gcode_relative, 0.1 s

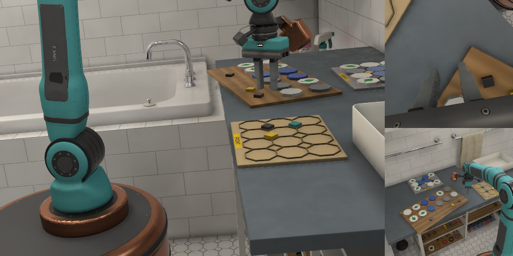R 552 -269 65, 0 -1 -100, -59 81 -1, 28. Camera 16 -1504 415, 24 92 -32, 95 -29 -9

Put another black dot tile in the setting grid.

G91 G1 X2.0 Y19.3 Z-1.9 A0.1 B-0.1 C1.1 S28.4
